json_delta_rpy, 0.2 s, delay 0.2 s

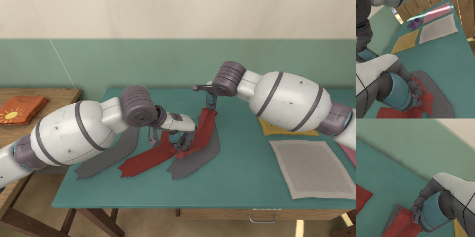R 762 -141 942, 0 0 -100, 100 -7 0, 0, tips 20 57 149, 28 70 154, 5 63 152. L 561 -11 939, 0 -1 -100, -47 88 -1, 0, tips 20 -50 154, 30 -66 155, 4 -61 155. Base. Head 0 46. Camera 189 0 1459, 70 0 -72, 0 -100 0

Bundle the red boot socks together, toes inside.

{"right": {"position": {"x": -1.7, "y": 35.0, "z": -2.6}}, "left": {"position": {"x": -2.0, "y": 35.3, "z": -2.6}}}
